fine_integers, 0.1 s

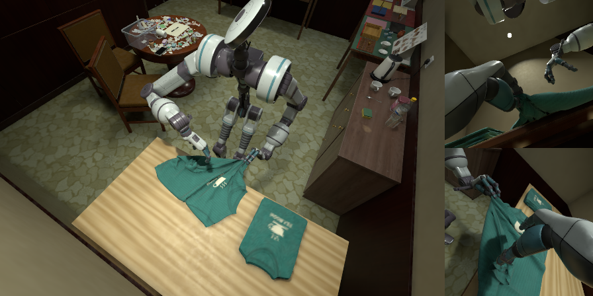R 449 -44 954, 11 -1 -99, 1 100 -1, 97, tips 51 10 156, 30 128 154, 6 126 153. L 273 214 833, 97 -26 0, 0 1 -100, 0, tips 13 -48 153, 31 -60 153, 4 -66 155. Base. Camera 985 370 2012, -51 -24 -83, -49 87 5
44890,-4442,95435,158,30359,-154,9681,5079,982,15565,3009,12814,15381,598,12593,15293,27263,21438,83285,-10659,14023,-13956,0,1340,-4813,15289,3069,-6022,15349,423,-6604,15519,0,0,0

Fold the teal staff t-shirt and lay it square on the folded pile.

44579,-4433,95573,174,30331,-161,11900,2825,-1377,15261,2953,13004,15373,542,13033,15425,25709,21559,83431,-10671,13975,-13928,0,2620,-8955,13313,2822,-3941,14220,668,-5249,14743,-6,3,4
